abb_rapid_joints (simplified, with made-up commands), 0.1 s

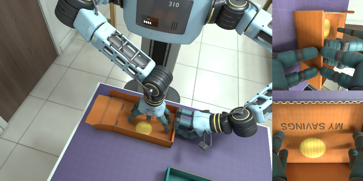R joints 109 1 -116 85 113 -68 -16, 436 53 31, 0 0 -100, -1 100 0, 112, tips 19 -65 131, 19 68 130, -19 68 130, -19 -66 131. L joints 80 69 -99 107 -41 48 -81, 436 139 40, 1 -82 -57, 0 -57 82, 3, tips 19 11 108, 19 -7 107, -19 -7 107, -19 12 107. Torso joints 596. Base. Camera 787 74 677, -58 -13 -81, -28 96 5
T_ROB_R: MoveAbsJ [108.7,1.0,-116.3,84.5,112.9,-67.6,-15.8], v10, fine, tool0;
T_ROB_R: g_MoveTo 111.7;
T_ROB_R: Set_thumb [18.9,-65.4,130.9];
T_ROB_R: Set_index [18.6,68.3,129.9];
T_ROB_R: Set_middle [-18.6,68.0,130.3];
T_ROB_R: Set_ring [-18.6,-66.4,131.0];
T_ROB_L: MoveAbsJ [80.2,69.1,-99.1,107.0,-41.3,48.3,-81.1], v10, fine, tool0;
T_ROB_L: g_MoveTo 2.7;
T_ROB_L: Set_thumb [18.9,11.5,107.7];
T_ROB_L: Set_index [18.6,-7.4,107.2];
T_ROB_L: Set_middle [-18.6,-7.3,106.9];
T_ROB_L: Set_ring [-18.6,11.5,107.3];
Set_torso [595.6];
Set_base [0.0,0.0,0.0];

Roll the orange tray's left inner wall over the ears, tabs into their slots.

T_ROB_R: MoveAbsJ [112.4,4.6,-114.8,86.7,115.4,-70.4,-17.7], v150, fine, tool0;
T_ROB_R: Set_thumb [18.9,-65.6,130.8];
T_ROB_R: Set_index [18.6,67.0,130.5];
T_ROB_R: Set_middle [-18.6,66.8,130.8];
T_ROB_R: Set_ring [-18.6,-65.9,130.5];
T_ROB_L: MoveAbsJ [83.8,70.1,-98.9,109.4,-43.7,49.8,-75.7], v150, fine, tool0;
T_ROB_L: g_MoveTo 1.7;
T_ROB_L: Set_thumb [18.9,11.0,107.8];
T_ROB_L: Set_index [18.6,-7.6,107.3];
T_ROB_L: Set_middle [-18.6,-7.9,106.9];
T_ROB_L: Set_ring [-18.6,10.5,107.3];
Set_torso [594.6];
Set_base [0.0,-0.2,0.0];
